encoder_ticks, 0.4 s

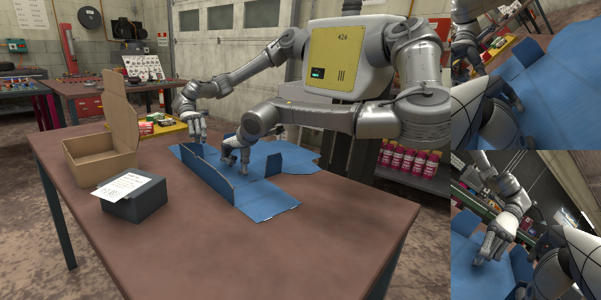R joints 36 46 -38 99 114 -41 -58, 621 -82 71, 13 60 -79, 17 77 62, 28, tips 15 19 122, 17 81 124, 6 47 80, -11 43 72. L joints 55 43 -69 108 80 -48 -22, 554 24 5, 1 -5 -100, -1 100 -5, 27, tips 15 -21 120, 17 -81 123, 6 -47 80, -11 -44 72. Torso joints 700. Base. Camera 989 640 383, -50 -78 -38, -84 54 1
2453,2570,1621,3178,3347,1577,1389,28,15,19,122,17,81,124,6,47,80,-11,43,72,2673,2540,1266,3280,2954,1500,1799,27,15,-21,120,17,-81,123,6,-47,80,-11,-44,72,700,0,0,2048

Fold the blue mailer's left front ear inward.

2522,2490,1608,3068,3327,1557,1385,27,15,22,123,17,81,124,6,47,80,-11,44,71,2662,2527,1254,3257,2945,1507,1788,29,15,-25,123,14,-92,127,6,-47,80,-11,-44,72,699,0,0,2048
